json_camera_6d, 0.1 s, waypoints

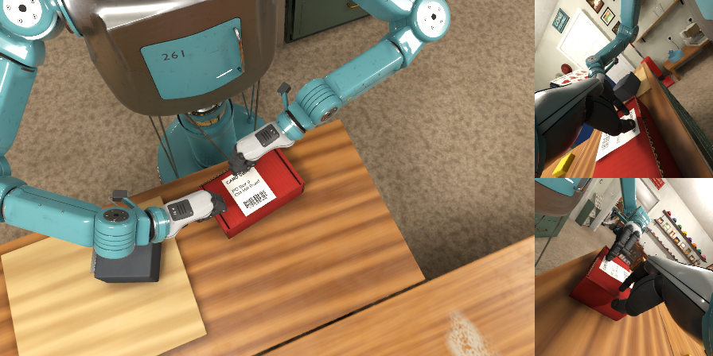R -112 71 896, 32 22 92, 85 -49 -18, 10, tips 15 29 124, 16 65 125, 6 43 74. L -57 -19 922, -35 55 76, 75 -31 58, 3, tips 15 -33 124, 16 -60 125, 6 -43 75. Base. Camera 930, -1 -37 -93
{"right": {"position": [-0.112, 0.071, 0.896], "rotation": [-0.412, -0.845, 0.343, 0.853, -0.490, -0.183], "gripper": 0.010, "thumb": [0.015, 0.029, 0.124], "index": [0.016, 0.065, 0.125], "middle": [0.006, 0.043, 0.074]}, "left": {"position": [-0.057, -0.019, 0.922], "rotation": [-0.556, -0.772, 0.309, 0.754, -0.311, 0.578], "gripper": 0.003, "thumb": [0.015, -0.033, 0.124], "index": [0.016, -0.060, 0.125], "middle": [0.006, -0.043, 0.075]}, "base": [0.000, 0.000, 0.000]}

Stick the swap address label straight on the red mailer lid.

{"right": {"position": [-0.112, 0.074, 0.902], "rotation": [-0.411, -0.845, 0.341, 0.854, -0.488, -0.180], "gripper": 0.011, "thumb": [0.015, 0.030, 0.125], "index": [0.015, 0.065, 0.125], "middle": [0.006, 0.044, 0.074]}, "left": {"position": [-0.056, -0.018, 0.929], "rotation": [-0.556, -0.772, 0.306, 0.755, -0.317, 0.574], "gripper": 0.019, "thumb": [0.015, -0.018, 0.126], "index": [0.015, -0.060, 0.125], "middle": [0.006, -0.043, 0.074]}, "base": [-0.001, 0.001, 0.000]}
